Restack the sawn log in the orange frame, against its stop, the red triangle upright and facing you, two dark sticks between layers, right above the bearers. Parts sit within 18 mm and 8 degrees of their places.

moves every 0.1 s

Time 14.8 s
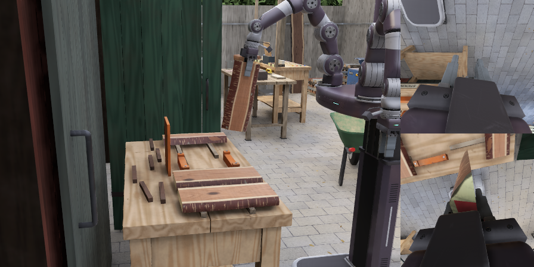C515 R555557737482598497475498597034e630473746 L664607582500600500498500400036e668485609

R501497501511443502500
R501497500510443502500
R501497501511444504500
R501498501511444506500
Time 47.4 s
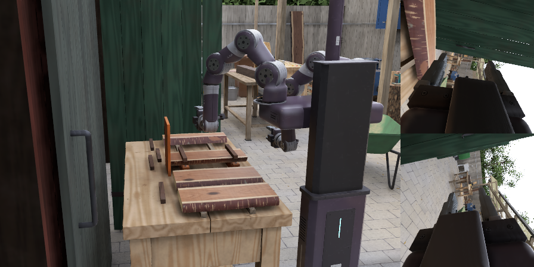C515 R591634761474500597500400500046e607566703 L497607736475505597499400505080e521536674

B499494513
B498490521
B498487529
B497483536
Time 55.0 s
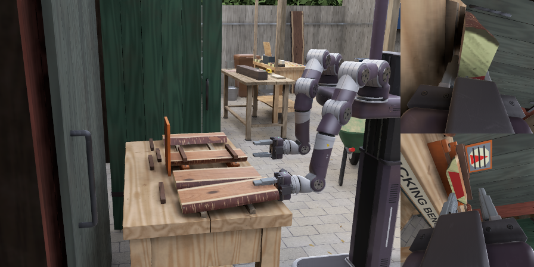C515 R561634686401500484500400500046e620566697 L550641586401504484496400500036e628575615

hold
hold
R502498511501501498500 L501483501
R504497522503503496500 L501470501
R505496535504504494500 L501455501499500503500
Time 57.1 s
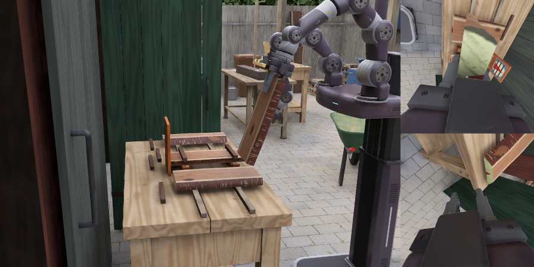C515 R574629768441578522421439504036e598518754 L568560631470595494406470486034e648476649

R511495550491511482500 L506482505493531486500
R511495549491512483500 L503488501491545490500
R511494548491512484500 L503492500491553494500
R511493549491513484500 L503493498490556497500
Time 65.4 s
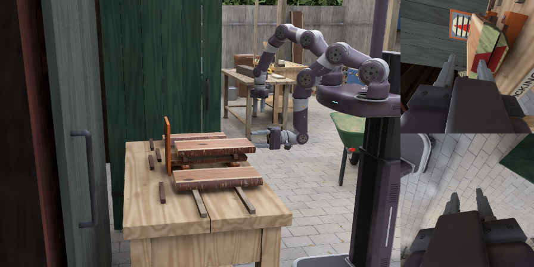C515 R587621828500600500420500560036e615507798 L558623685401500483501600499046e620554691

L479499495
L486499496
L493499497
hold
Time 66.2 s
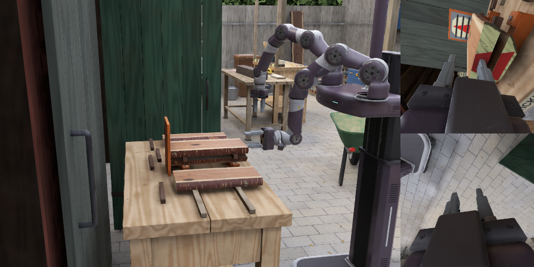C515 R587621828500600500420500560036e615507798 L550623683401500483500600499046e618554689

L523472506
L516461504
L502453498
L489453492
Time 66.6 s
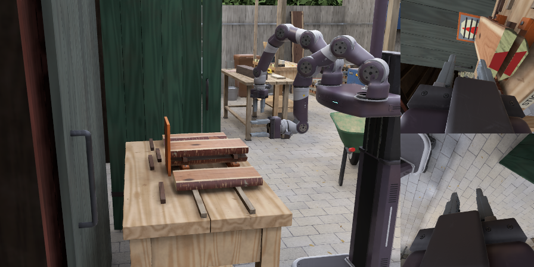C515 R587621829500600500420500560036e615507798 L557608685401501484501600499046e621539691

L482461491
L482472495
L490484498
hold
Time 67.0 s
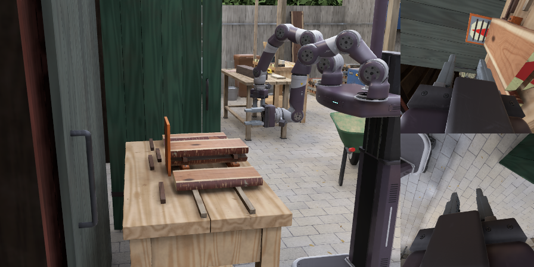C515 R586621828500600500420500560036e615507798 L550596683401501483501600499046e620528687

L502498500
hold
L501499499 B500499501
B501497505
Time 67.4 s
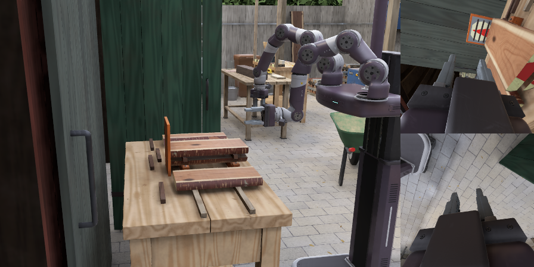C515 R587621828500600500420500560036e615507798 L550595683401500483500600499046e620528687

B502492514
B504486524
B505480534
B507475543
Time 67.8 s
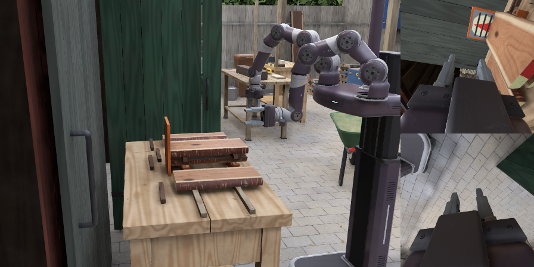C515 R577621827500600500416500555036e607507799 L549595679403500477500600499046e619528688

B509470552
B511466560
B512462567
B513459572
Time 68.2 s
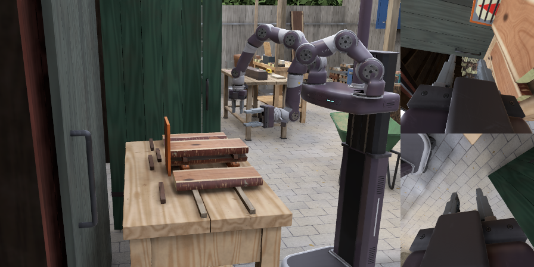C515 R551621820500600500408500540036e585507797 L549595670408500461500600499046e616528690

B514456577
B515454581
B515452583
B515453583
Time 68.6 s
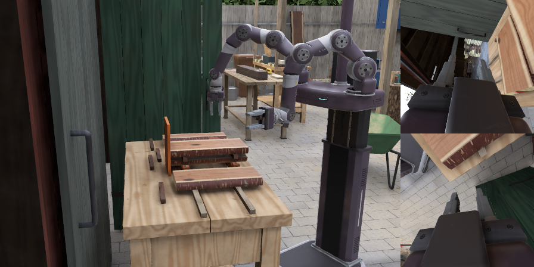C515 R518622804500600500402500518036e557507790 L550595658419500441501600499046e611528692

B515452585
B515454581
B515454580
B514458574
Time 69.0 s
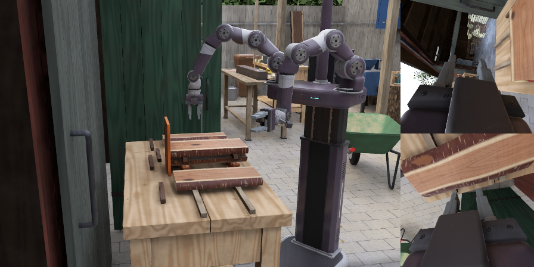C515 R489621779500600500400500494036e530507775 L555595645436500423501600500046e606528693

L502499500500500501500 B512461569
B511464564
B510468557
L502499500 B508472549
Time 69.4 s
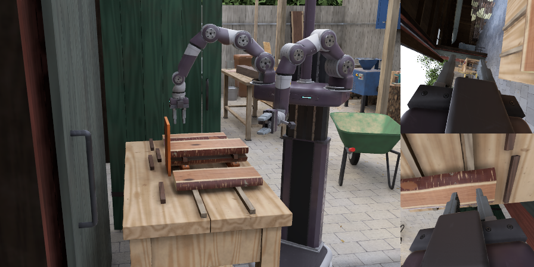C515 R471621755500600500403500475036e512507758 L562595636451500413500600500046e602528693

B506478538
B505483529
B503489519
B501495509
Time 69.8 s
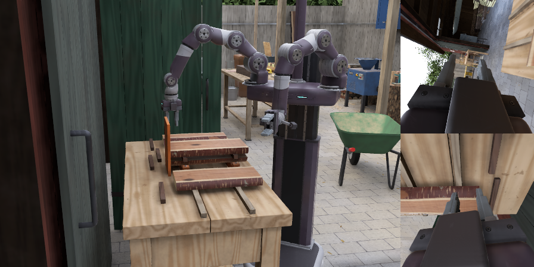C515 R464622743500600500406500466036e505507750 L565595632460500409500600500046e600528692

hold
hold
hold
hold
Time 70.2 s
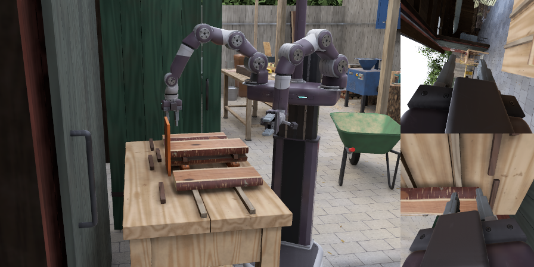C515 R464621742500600500406500466036e504507750 L566595632460500408500600500046e600528692

hold
hold
hold
hold
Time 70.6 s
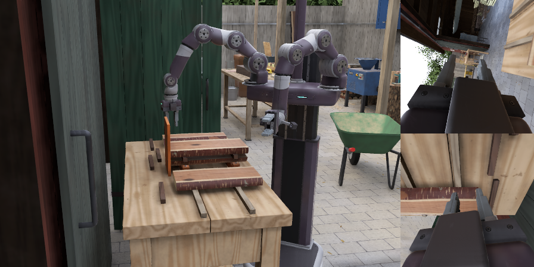C515 R464622742500600500406500466036e504507750 L565595632460500408500600500046e600528692

R490504508
R475511517500502501500
R460519525498506504500
R451524531497510508500
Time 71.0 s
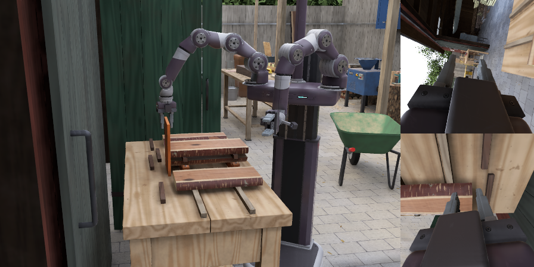C515 R457625747499600500405499468036e500515754 L565595632460500408500600500046e600528692

R453529535498511510500
R460532535498510509500
R474532525499507506500
R486528514500503504500
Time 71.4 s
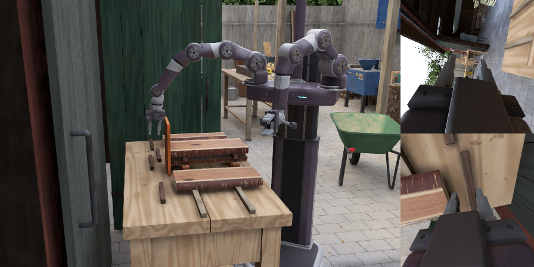C515 R438639761488599497402488483036e494532762 L565595632460500408500600500046e600528692

R495518506
hold
R500499500
hold
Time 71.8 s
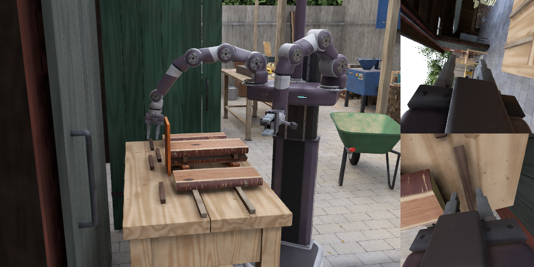C515 R436644763486599498402486483036e493537763 L565595632460500408500600500046e600528692

hold
R501506500
R500513500
R499517500499499500500
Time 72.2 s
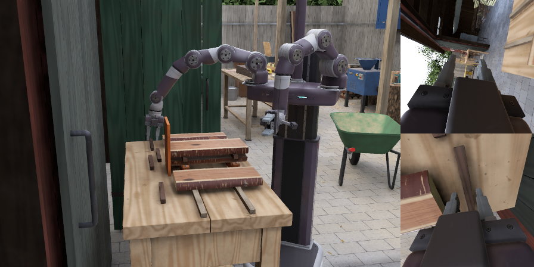C515 R436647763486599498402486483036e493540763 L565595632460500408500600500046e600528692

R499517500
R500513500
R501507500500500501464
R501501500
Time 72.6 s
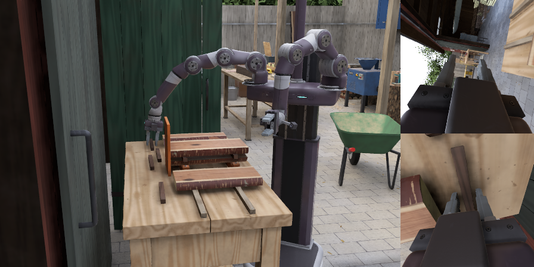C515 R435653763486599497403486483022e493546763 L565595632460500408500600500046e600528692

hold
hold
hold
R503483500 L509503499
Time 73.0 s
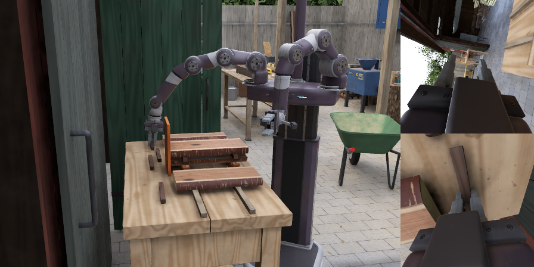C515 R435653762486599497403486483017e493547763 L565595632460500408500600500046e600528692

R507468498 L518508497
R515455492500500499500 L528513495
R523451483500500498500 L536517493500500500534
R531454471501500497500 L540519491
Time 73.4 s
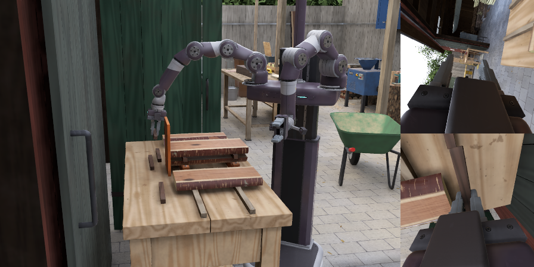C515 R441635757486599497403486483017e495528761 L577602629460500408500600500070e604532687

R538461460501500496500 L543521491501500500500
R541470454501500495500 L543521491
R541476449500500495500 L544523492502500499500
R540481447500500495500 L543523492502501499500
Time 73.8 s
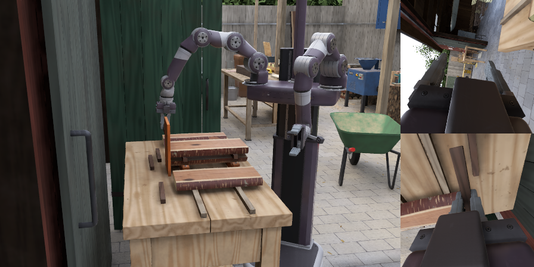C515 R457623737492600499402491483017e503512749 L594611625460502409501600502080e613540677

R540484445500500495500 L543522491
R539487443500500496500 L544522491501500499500
R537488442500500496500 L544521491502500499500
R534489441500500496500 L543521492
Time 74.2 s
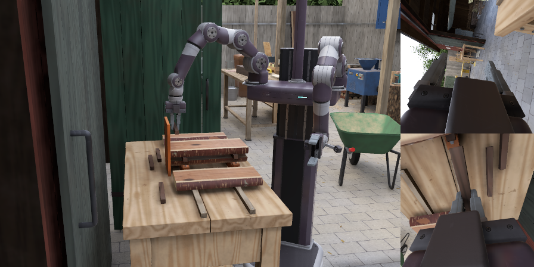C515 R470619716496600500402496483017e511506734 L610619622459504409502600503080e630549667

R532490440500500497500 L542521492
R529491438500500498500 L539519493501500500500
R525492438 L533516494
R520495439 L526512495
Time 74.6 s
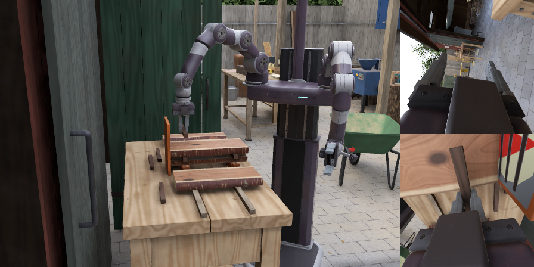C515 R482615687499600500401499483017e518506720 L627628618459505409502600505080e648557662

R514498444499500499500 L520509497
R508505459 L511504499
R503510475 L504501500
R500508489
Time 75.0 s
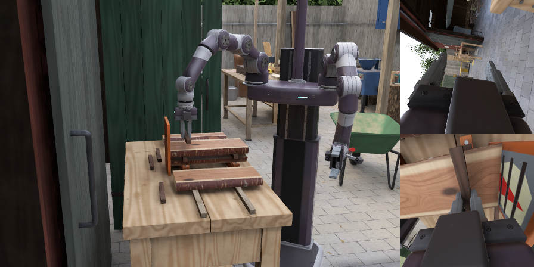C515 R485617673500600500401500483017e521513710 L631630617459505409502600505080e654559661

R500503497
hold
hold
R496507501
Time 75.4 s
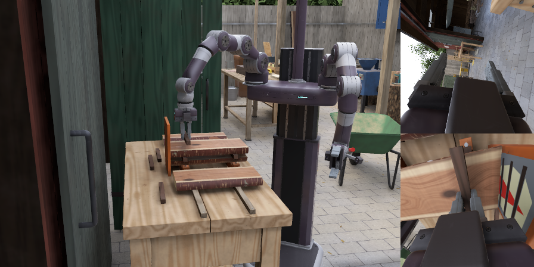C515 R484618672500600500401500483017e521514710 L631630617459505409502600505080e654559661

R491515500500499500500
R491517500
R495513501
R500507502
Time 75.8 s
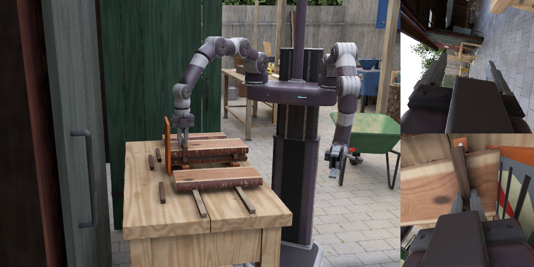C515 R481625672500600500402500482017e518521709 L631630617459505409502600505080e654559661

R501502501499500500519
hold
R501499501
hold
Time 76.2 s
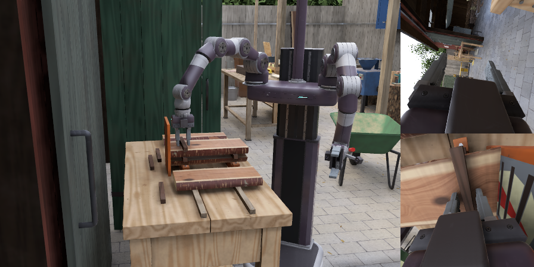C515 R481625672500600499402500482036e518521709 L631630617459505409502600505080e654559661

hold
R500498501
hold
hold
R501499501
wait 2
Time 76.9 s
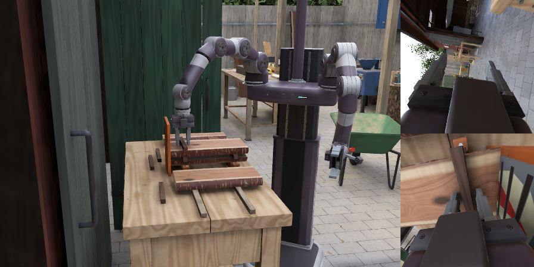C515 R481625672500600499402500482036e518521709 L631630617459505409502600505080e654559661

R501485504
R502470508
R501461517
R500462527
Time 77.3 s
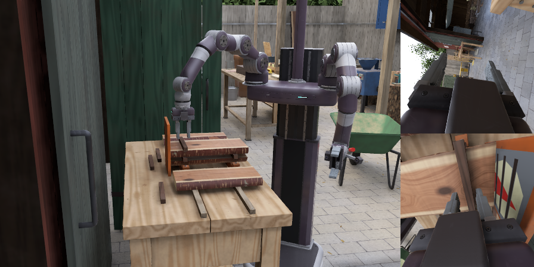C515 R482615675500600499402500482036e520512712 L631630617459505409502600505080e654559661

R496472537
R490487545501500500500
R482505551
R475519553
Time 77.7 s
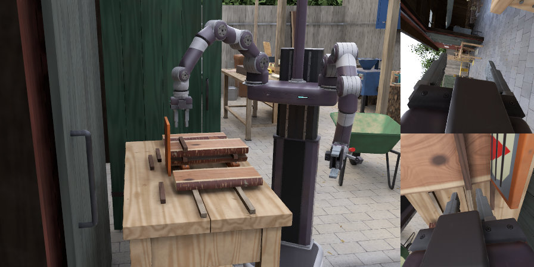C515 R478609692500600499402499482036e518503722 L631630617459505409502600505080e654559661

R470529552
R467535548501501500500
R465539543
R463540538
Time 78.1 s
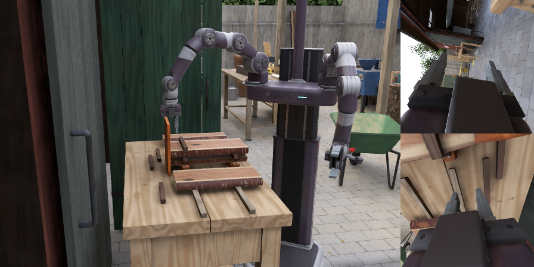C515 R466621710501600499401501483036e506514732 L631630617459505409502600505080e654559661

R462540531
R463540524
R473536514
R484529506
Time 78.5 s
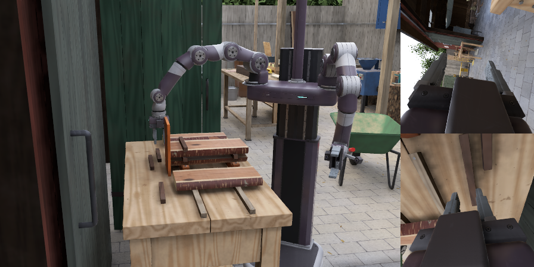C515 R451638722501600500401501483036e498534738 L631630617459505409502600505080e654559661

R493517502
hold
hold
hold
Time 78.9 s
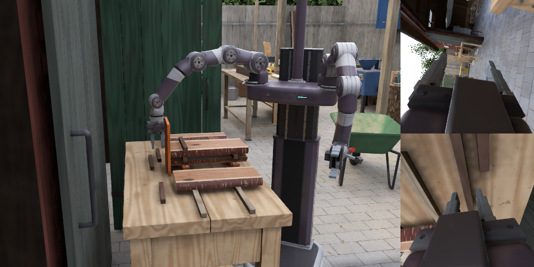C515 R448644722500600500401500483036e497540738 L631630617459505409502600505080e654559661

R501507499
R502515499
R502519499499501500500
R502517500
